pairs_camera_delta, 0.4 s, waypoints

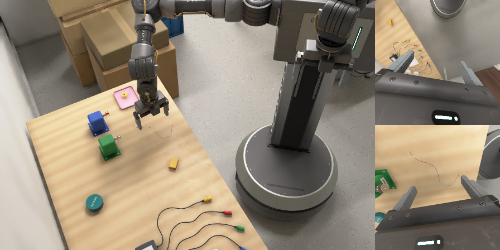R -135 -22 1634, 3 59 80, 84 -46 30, 110. L 348 -118 1109, 4 59 81, 98 14 -15, 110. Camera 1383, -3 -59 -81

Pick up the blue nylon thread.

R: position x=+3 y=+19 z=+24 rotation rx=+0.0 ry=-0.3 rz=-0.4 grip=-57 | L: position x=+0 y=+0 z=+0
